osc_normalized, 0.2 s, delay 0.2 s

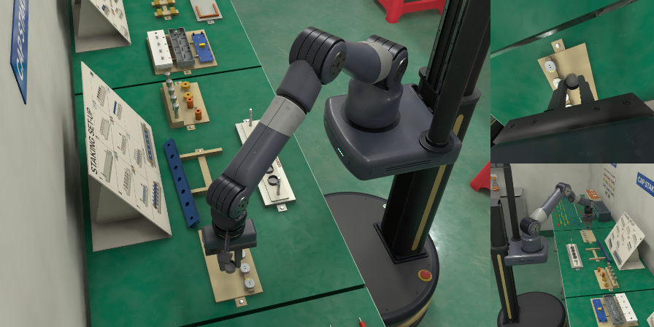R 547 357 864, 1 1 -100, 100 -2 1, 25. Base. Camera 698 1082 1925, -18 -68 -71, -97 25 0

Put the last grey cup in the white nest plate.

[-0.110, -0.272, 0.002, 0.000, 0.000, 0.000, 1.00, 0.000, 0.000, 0.000]
